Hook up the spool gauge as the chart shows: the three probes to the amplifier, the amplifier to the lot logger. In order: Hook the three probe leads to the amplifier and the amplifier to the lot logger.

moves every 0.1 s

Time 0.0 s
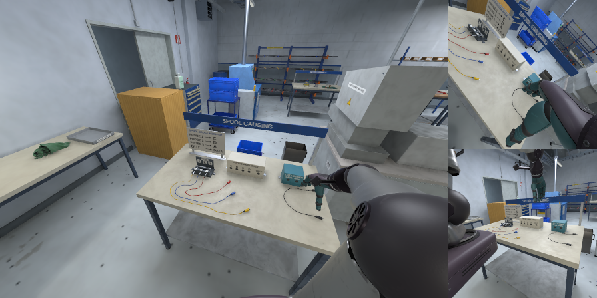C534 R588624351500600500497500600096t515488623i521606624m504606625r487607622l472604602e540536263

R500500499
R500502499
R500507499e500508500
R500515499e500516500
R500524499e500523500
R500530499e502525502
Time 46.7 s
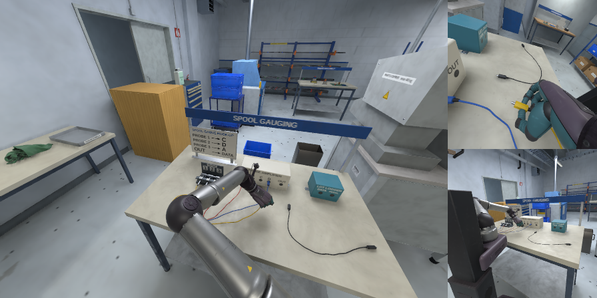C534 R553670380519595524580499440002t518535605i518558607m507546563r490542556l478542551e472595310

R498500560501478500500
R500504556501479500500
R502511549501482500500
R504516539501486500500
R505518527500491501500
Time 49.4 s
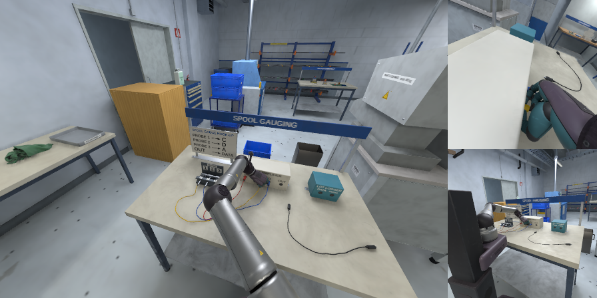C534 R557677418513595527591500458002t515535605i518559608m507546563r490542556l478542551e494608333

R502498508
hold
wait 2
R501498503500496500500
R500499498500494500500
R500499496499493500500
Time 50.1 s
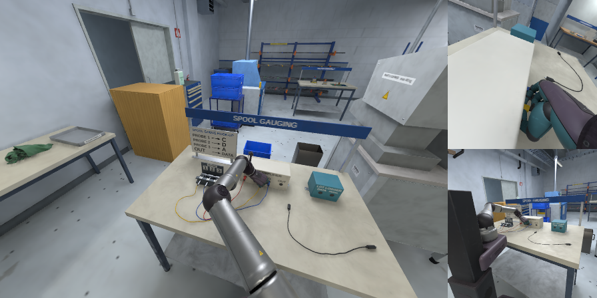C534 R557677418512595528592500460002t515535605i518558608m507546563r490542556l478542551e493608332

R500499496499495500500
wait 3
Rt503521487r500501499
hold
Rt501511494i502488493
R501499499t501500500i500499500r500499501
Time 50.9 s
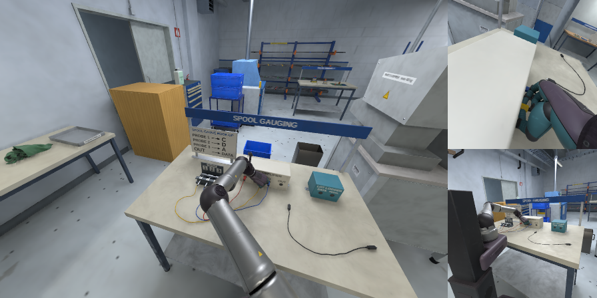C534 R557677417511595528593499464002t517535605i518558608m507546563r490543556l478542550e491606330

R501499500t500498500i500502500
Rt500495501i500503499
R501499499t500493501i499506499m500499503r500499502l500499501
R501497498t500493501i499506499m500498507r500498503l500499503
R500493497t501498500i500504500m500498507r500499506l501498506
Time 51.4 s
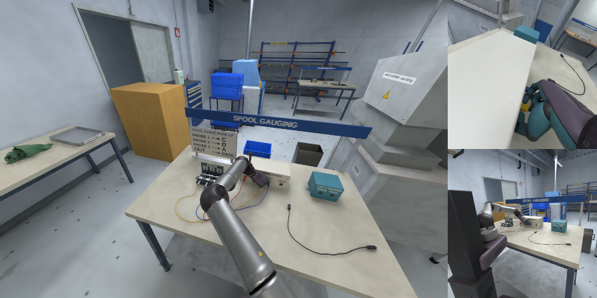C534 R557677417511595528593499464011t517528607i518564607m507545564r490541557l478541551e491606331

R500488495i500501500m500499507r500499504
R500482488t501499499i500502500m500500505r500500503l500500502
R502476477t500498500r500500502l500500502
R510476465500501500500m500500502r500500502e483476480
R523483455r500500502e485476480
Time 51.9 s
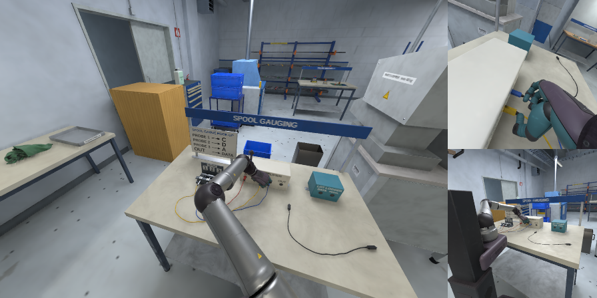C534 R557669410511595528593500464015t517525606i517568607m507543573r490540563l478540557e487599326

R535491450500501500500r500500502l500500502e491478484
R542497449500501500500
R543501450r500500502
R543505451500501500500
R542512453
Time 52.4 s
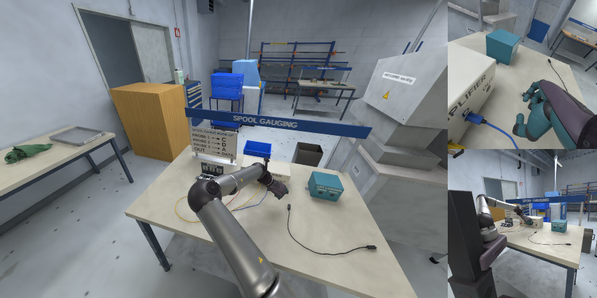C534 R574668388511595528593500463015t517525607i517568607m507543574r490540566l478540559e485589320

R540520455500502500500
R534524462
R525523471
R516517481
R508509490
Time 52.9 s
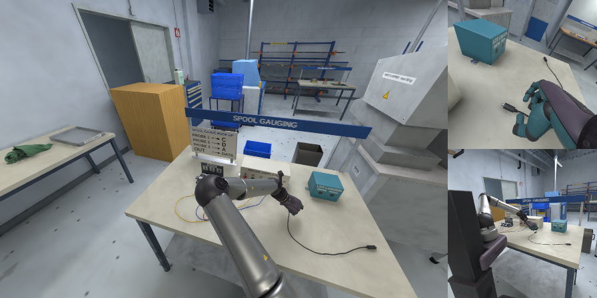C534 R587676373512595528592500461015t517525607i517568607m507543574r490540566l478540559e490587323

hold
hold
hold
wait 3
R504504508
R507510515
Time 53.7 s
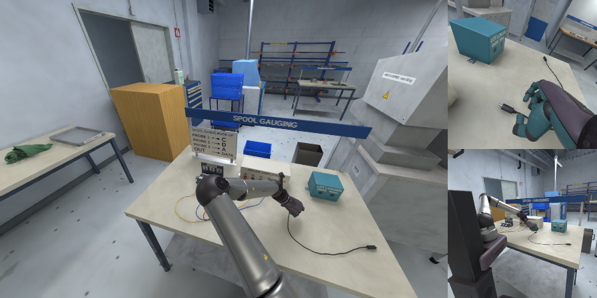C534 R589678373512595528592500461015t517525607i517568607m507543574r490540566l478540559e491588324

R508518517
R507522513t500505500i500496501
R504521506
R502516502501500500500i500495500
R500509500t500502500i500495500
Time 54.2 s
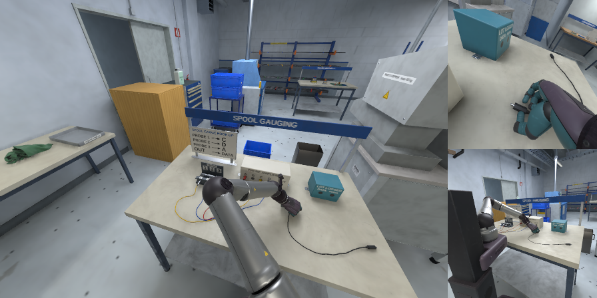C534 R591686378512595528592500461010t517529607i517565608m507543574r490540566l478540559e494595329

R500504499i501495500
Rt500502500i500495500
Rt500503500i501495500
Rt500502500i500499500
Rt501507496i502492495m500500499r500500498l501500499
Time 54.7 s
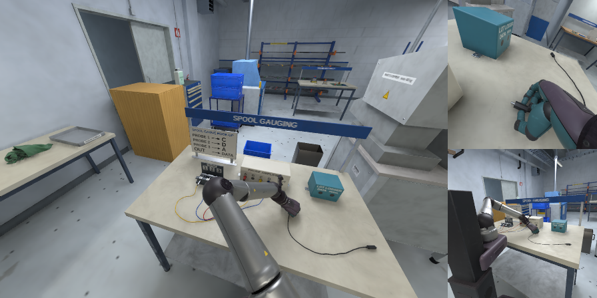C534 R591688378512595529592500461004t517532607i518559609m507543574r490540566l478540559e494595329

Rt502516491i503484489m500500497r500500497l501500498
Rt502519489i504481487l501500497
Rt501514493i502486491m500500497r500500497
Rt501510496i501488494m500500497r500500497l501500498
R501496499t501509496i501489495m500500497r500500497l500500498
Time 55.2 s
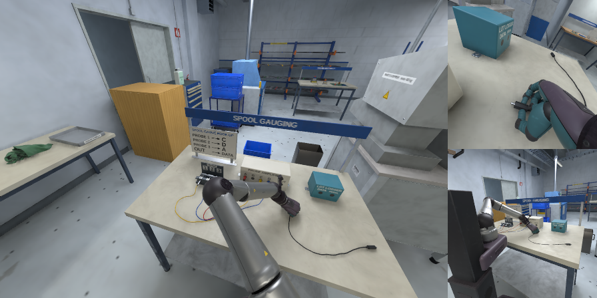C534 R591688378512595528592500461002t517534605i519558607m507543570r491540562l479540556e494595329

R501489499t502509496m500500497r500500497l500500498
R499480501m500500497r500500497l500500498
R497472505500499500500
R491470514500498500500m500500497r500501498l500501498
R485472526500497500500
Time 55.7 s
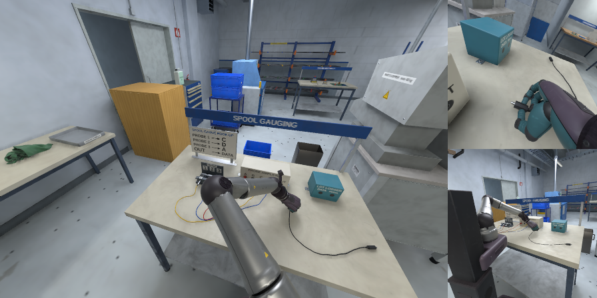C534 R589679380512595529593500462002t518534606i518558608m507543566r491540559l479540553e493591327

R481480534500497500500
R482490537500497500500m500501498r499501499l500501499
R488501531
R496508522500498500500
R500510512t501511495i503487493m500501500r500501499
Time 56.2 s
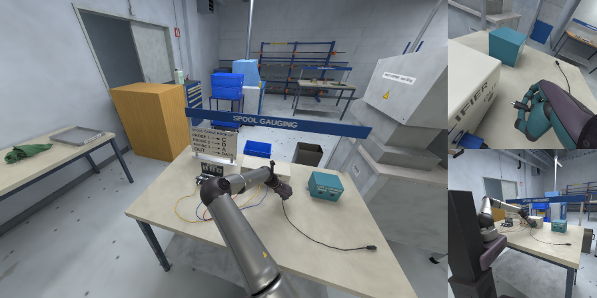C534 R583676394511595529594499466003t518534606i518558608m507544563r490541557l478541552e493594328

R502506505t501509495i502488493
Rr500501499
Rr500501499
hold
hold
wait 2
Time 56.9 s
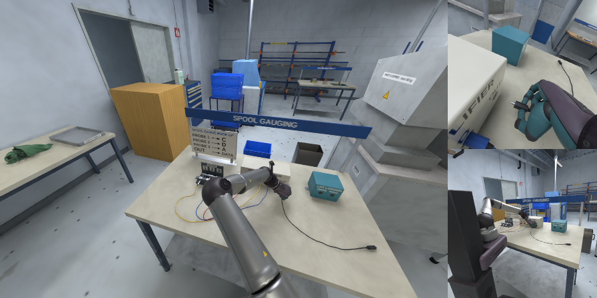C534 R583677396511595529594500467003t518534606i518558608m507545563r490543556l478541551e494595329

R503500508
R506500517499501501500
R507500521
R507499519
R505499514
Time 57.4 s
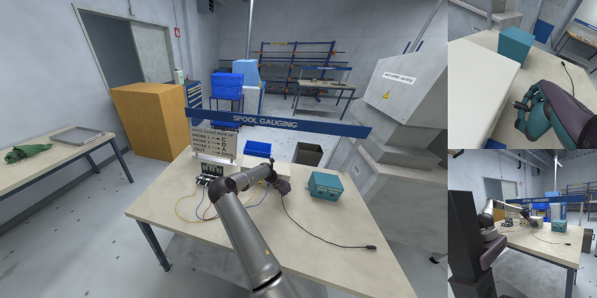C534 R585677403510596528594500466003t518534606i518558608m507545563r490543556l478541551e498598332

R504499510
R503499508500501500500
R503499507500503500500
R502498508501504500500
R502499509501504500500t502511495i503486491
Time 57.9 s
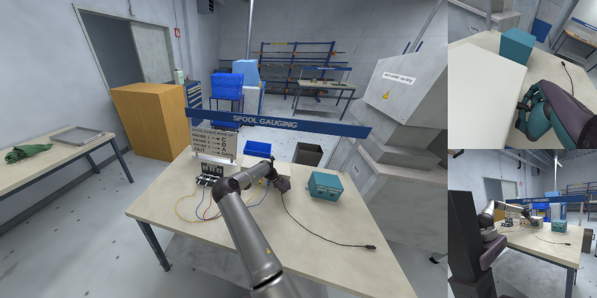C534 R586677406511596527593500463003t517534605i518558608m507545563r490543556l478541551e501601335

R502499510501503500500t503514494i504484490
R502499511500502500500t503516492i504482488
R502498511t505518490i505480486
R502499509t505520489i505478484
R501498507501500500500t505521487
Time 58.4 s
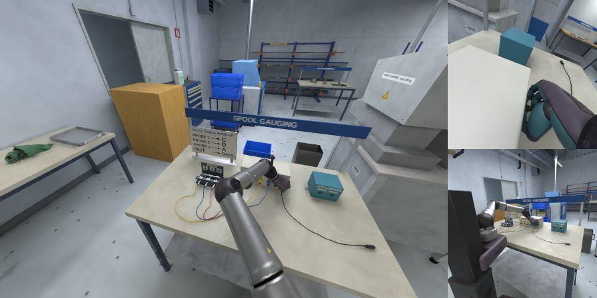C534 R587677409512596526591500459002t515535605i518558608m507545563r490543556l478541551e503603337

R501498507
hold
hold
R501498502500496500500
R500499498500493500500
R500499496500493500500
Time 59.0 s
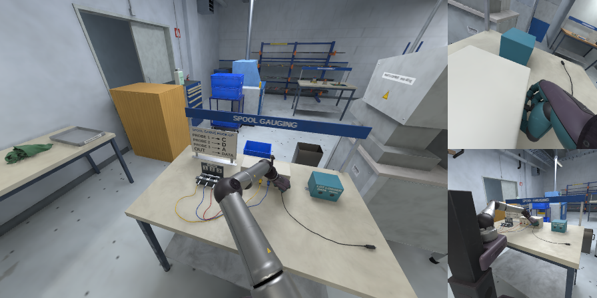C534 R587677408512595527592500461001t515535605i518559608m507545563r490543556l478541551e502602336

R500499496500495500500
hold
hold
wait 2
R501499499t502516491i504482489
Rt500506497i501493497
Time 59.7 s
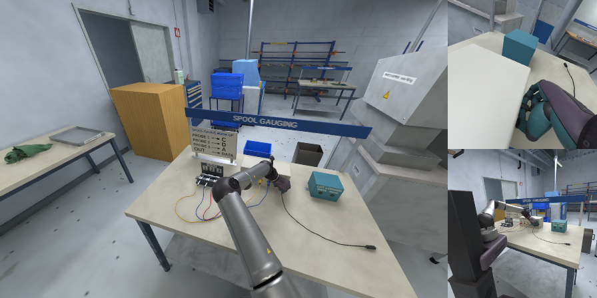C534 R586677407511595528594500465002t517535605i518559608m507545563r490543556l478541551e501600334

Rt500499500i500501500
R501499499t500496501i500503500
R501498499t500495501i500504499
R501496498t500493500i499506499m500499505r500500503l500499502
R500491496t500496500m500499506r500499504l500498505
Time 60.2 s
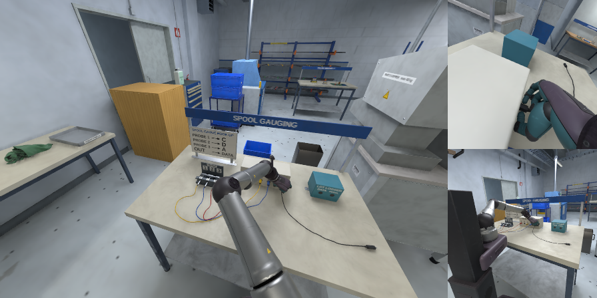C534 R587676407511595528594500465011t517528606i518565608m507544565r490542557l478541552e501600334

R499485492t500496500i499505500m500500506r500498507l500499504
R502479482500502500500m500500506r500499504
R507477472500505500500m500499505r500500504l500500502
R518481462500511500500r500500502e496488494
R529488457500517500500r500500502e502495499
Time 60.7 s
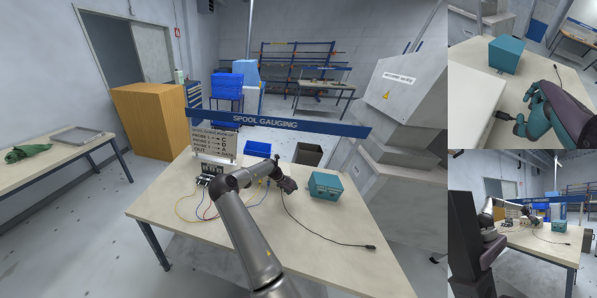C534 R590668397513595527590499457015t517525606i517569608m507543573r490541564l478540557e499594331

R537494455500521500500m499500501r500500502l500500502e509501505
R540497456500522500500r500500502e515502508
R541498456500522500500r500499501e519504510
R542498456500523500500l501499501e521506511
R542498457500523500500
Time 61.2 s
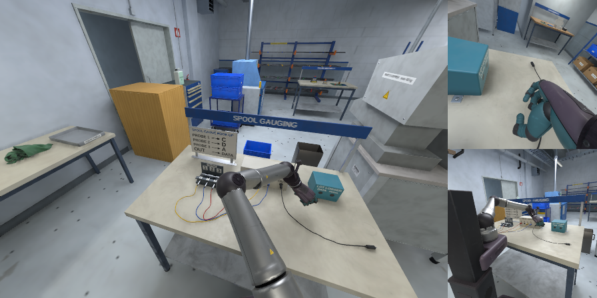C534 R608667377522595521571500429016t517525606i517569608m506543574r490540566l478539559e505594334

R542499458500523500500
R542500458500522500500
R542501458500522500500
R542501457500522500500
R542502458500522500500
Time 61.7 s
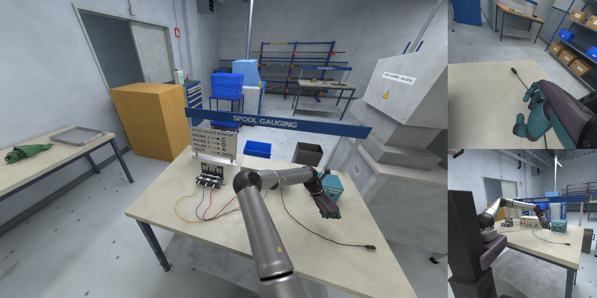C534 R627667358528595513542500409016t517525606i517569608m506543574r490540566l479539559e519597339

R542502458500522500500
R542504458500523500500
R541505458500523500500
R541508458500522499500
R539514460500521499500
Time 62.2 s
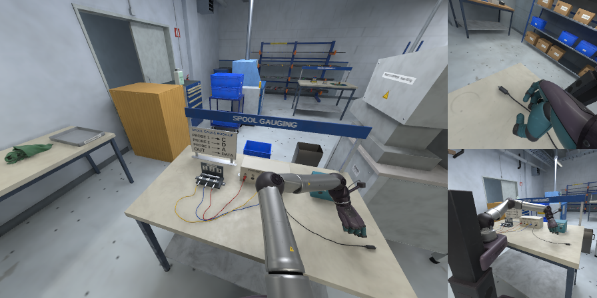C534 R645670339531595502508500400016t517525606i517569608m506543574r490540566l479539559e539602342

R536519463500520500500
R528521470500515500500
R521519478500510500500
R511512488
R504505494
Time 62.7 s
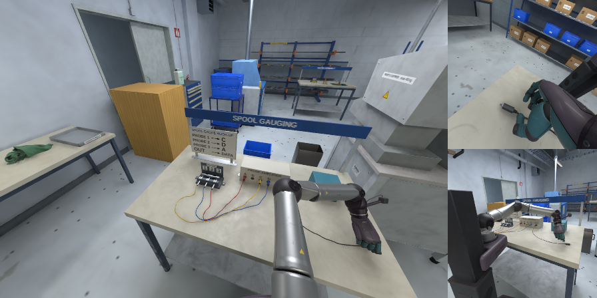C534 R656678328530595496489500401016t517525606i517569608m506543574r490540566l479539559e556609341

hold
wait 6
R499499499
hold
hold
R508504498
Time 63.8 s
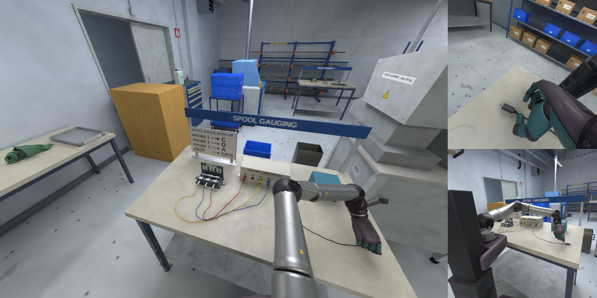C534 R656678328531595496490500401016t517525606i517569608m506543574r490540566l479539559e556609341

R515510497
R517518497500501500500e518517497
R512522498t501505500i501495500e515518498
R506521498e508516499
R502516498i501495500
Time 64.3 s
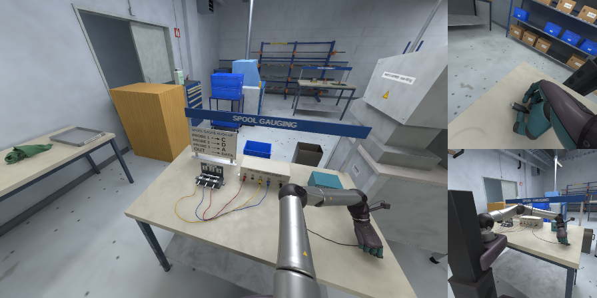C534 R661686327531595496489499401010t518529606i518565608m506543574r490540566l479539559e562615340

Rt500502500i500495500
R499503500i500495500
Rt500501500i501495500
Rt500503500i501494500
Rt500504500i500499500
